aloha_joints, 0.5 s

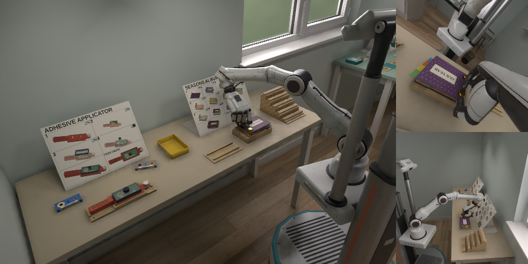R joints -32 48 55 -46 146 141, 528 318 57, -1 0 -100, -98 -22 1, 13, tips 25 41 155, 25 89 156, 9 63 89, -14 60 80, -31 59 72. Torso joints 378. Base. Camera -726 951 924, 80 -24 -54, -32 -95 -4
[-0.552, 0.838, 0.966, -0.805, 2.551, 2.464, 0.10, 0.025, 0.041, 0.155, 0.025, 0.089, 0.156, 0.009, 0.063, 0.089, -0.014, 0.060, 0.080, -0.031, 0.059, 0.072, 0.378, 0.000, 0.000, 0.000]

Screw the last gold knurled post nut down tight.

[-0.726, 0.735, 1.138, -1.145, 2.357, 1.825, 0.09, 0.024, 0.042, 0.155, 0.024, 0.091, 0.157, 0.009, 0.062, 0.104, -0.014, 0.057, 0.090, -0.030, 0.056, 0.081, 0.378, 0.000, 0.000, 0.000]
